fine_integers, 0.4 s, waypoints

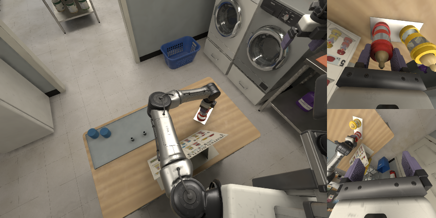R 622 -163 583, 0 0 -100, 0 -100 0, 94. L 559 114 147, 0 0 -100, 87 -49 0, 50. Base. Camera 47 287 1002, 48 10 -87, 13 -99 -4
62185,-16264,58344,-31409,-1,-7,9400,55950,11411,14669,27081,15872,-15,5024,0,0,0

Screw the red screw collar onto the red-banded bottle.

62148,-16254,58325,-31411,-1,-3,9400,55825,11312,14469,31125,4072,22,4030,-1,19,4
